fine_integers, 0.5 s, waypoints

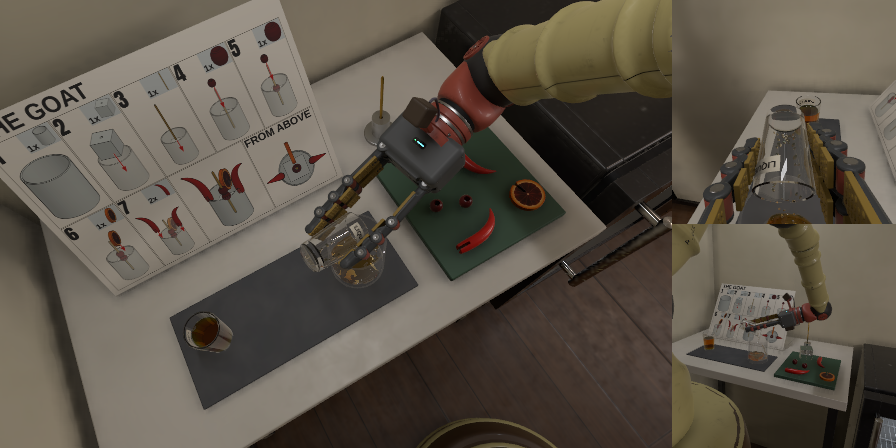R 562 262 132, -46 82 -33, 88 48 -1, 45. Camera 366 274 610, 41 -3 -91, -21 -97 -7
56246,26163,13162,-10091,-16998,-7023,4518

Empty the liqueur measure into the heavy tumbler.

56427,25908,13295,-9670,-16180,-7371,3749
